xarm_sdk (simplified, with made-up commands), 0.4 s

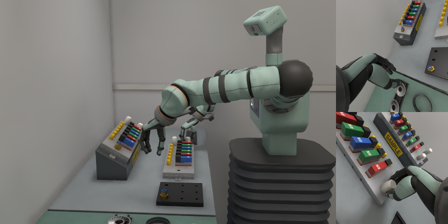R 353 -223 51, 0 1 -100, 97 25 0, 16, tips 7 26 104, 18 56 105, 3 52 105. L 452 396 218, 0 0 -100, -86 51 0, 25, tips 13 -21 105, 18 -58 105, 3 -58 105. Base. Camera 343 1320 549, 7 -97 -22, -100 -7 0
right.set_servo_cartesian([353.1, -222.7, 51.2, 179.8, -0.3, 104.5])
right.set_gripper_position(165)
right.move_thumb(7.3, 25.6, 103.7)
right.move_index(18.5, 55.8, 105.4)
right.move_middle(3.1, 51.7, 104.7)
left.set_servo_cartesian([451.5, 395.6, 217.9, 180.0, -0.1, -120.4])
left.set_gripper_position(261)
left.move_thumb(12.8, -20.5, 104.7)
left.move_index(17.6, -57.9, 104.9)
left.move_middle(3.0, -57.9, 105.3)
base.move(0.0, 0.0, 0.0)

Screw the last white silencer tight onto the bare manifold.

right.set_servo_cartesian([351.9, -220.9, 52.2, 180.1, 0.1, 104.6])
right.set_gripper_position(210)
right.move_thumb(6.8, 23.3, 103.8)
right.move_index(18.3, 57.3, 105.7)
right.move_middle(3.0, 54.7, 104.1)
left.set_servo_cartesian([444.1, 367.9, 171.0, 180.0, -0.2, -120.5])
left.set_gripper_position(328)
left.move_thumb(12.7, -16.7, 104.7)
left.move_index(17.7, -61.8, 105.0)
left.move_middle(3.0, -61.9, 105.3)
